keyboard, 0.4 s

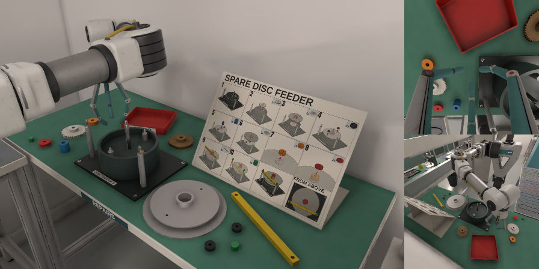R -302 553 1031, 0 100 0, 34 0 -94, 44, tips 0 -29 199, 24 14 200, -24 14 199. Base. Camera 627, 0 51 86, 100 0 0

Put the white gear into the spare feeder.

> a87 f10 w11
